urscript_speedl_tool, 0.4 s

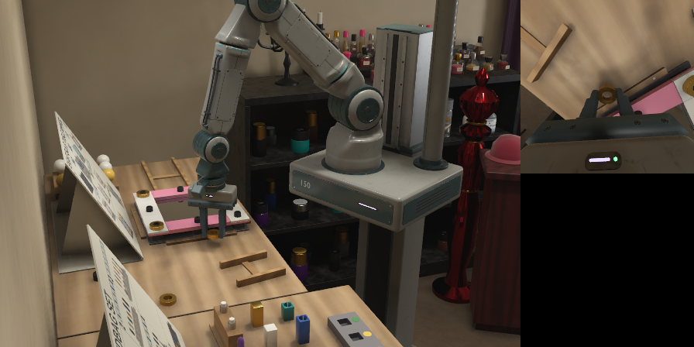R -115 726 1440, 0 100 1, -97 0 23, 32. Base. Camera 760, 0 37 93, 100 0 0

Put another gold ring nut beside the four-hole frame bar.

speedl(in_tool([-0.210, -0.008, -0.127, 0.00, 0.02, -0.87]), a=5)
rq_move(203)
set_base([0.000, 0.000, 0.000])
